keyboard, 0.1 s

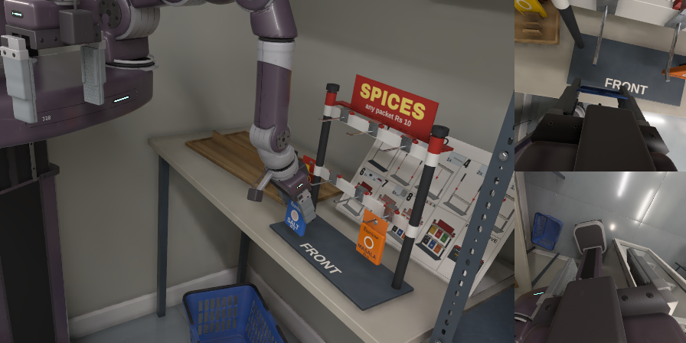R -228 182 563, 1 100 0, -48 1 -88, 94. L 144 492 921, 39 86 33, 55 6 -83, 70. Base. Camera 601, 4 41 91, 99 -10 0

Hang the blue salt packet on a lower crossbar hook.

L> d14 r5 s15 x4
